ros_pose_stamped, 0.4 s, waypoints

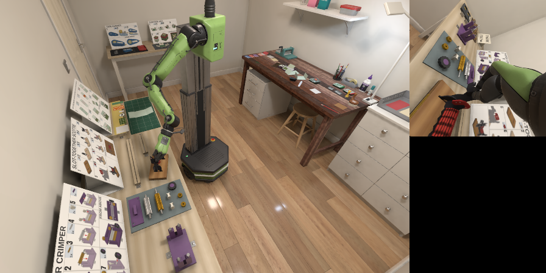R 362 -649 147, -25 -49 -83, 80 -59 11, 0, tips 16 40 124, 17 53 126, 7 45 63, -10 43 56. Base. Camera 1038 -883 940, -55 47 -69, 65 76 0
pose: {position: {x: 0.3618, y: -0.6488, z: 0.1471}, orientation: {x: 0.860, y: 0.420, z: -0.231, w: 0.175}}
gripper: {position: 0.0000}
thumb: {thumb_x: 0.0158, thumb_y: 0.0398, thumb_z: 0.1243}
index: {index_x: 0.0171, index_y: 0.0528, index_z: 0.1255}
middle: {middle_x: 0.0067, middle_y: 0.0448, middle_z: 0.0630}
ring: {ring_x: -0.0100, ring_y: 0.0429, ring_z: 0.0555}
base: {forward: 0.0000, left: 0.0000, turn_left: 0.000}

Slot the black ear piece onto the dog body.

pose: {position: {x: 0.3618, y: -0.6488, z: 0.1451}, orientation: {x: 0.860, y: 0.419, z: -0.232, w: 0.177}}
thumb: {thumb_x: 0.0182, thumb_y: 0.0497, thumb_z: 0.1212}
index: {index_x: 0.0179, index_y: 0.0421, index_z: 0.1213}
middle: {middle_x: 0.0067, middle_y: 0.0449, middle_z: 0.0630}
ring: {ring_x: -0.0099, ring_y: 0.0421, ring_z: 0.0560}
base: {forward: -0.0003, left: 0.0000, turn_left: 0.000}
